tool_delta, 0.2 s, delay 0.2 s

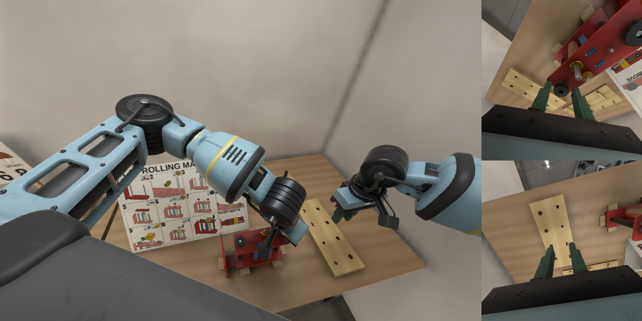R 297 436 248, -1 100 1, -98 -1 -21, 28. L 119 457 217, 19 96 18, -68 0 74, 40. Base. Camera 617, 0 65 76, 100 0 0

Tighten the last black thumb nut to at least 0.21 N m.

L498500502500528500500 B500500500
